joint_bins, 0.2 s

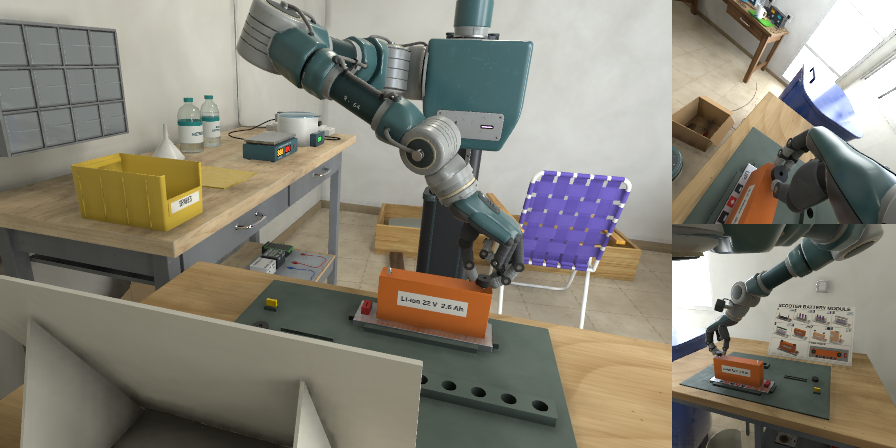R joints 102 27 -120 109 105 -28 -19, 430 77 940, 0 0 -100, 2 100 0, 17, tips 15 29 124, 25 60 125, 6 62 125, -10 43 56, -22 42 51. Torso joints 721. Base. Camera 1101 28 1250, -90 -26 -35, -29 96 4

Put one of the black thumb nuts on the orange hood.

145 120 107 140 73 148 218 5 128 128 128 128 128 128 128 128 128 128 128 128 128 128 128 128 128 128 128
